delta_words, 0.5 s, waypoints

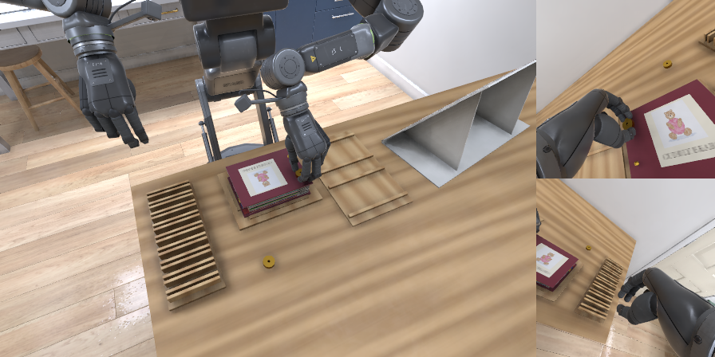R -242 358 387, 0 100 0, 32 0 -95, 10, tips 15 34 124, 24 59 125, 7 59 125, -10 40 66, -22 39 60. L 72 496 409, 1 100 -1, -53 2 85, 17, tips 16 -31 124, 23 -62 125, 6 -63 125, -9 -40 64, -21 -39 58. Base. Camera 556, 0 79 62, 100 0 0

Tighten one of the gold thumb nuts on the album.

R right 1 up 1 away 1 tipaway 0 close 1t501500500m500501500r500500500l500499499 L right 1 away 1 cw 56 tipleft 1 close 16t499481494i499506498m500510496r499500494l500500495 B500500500
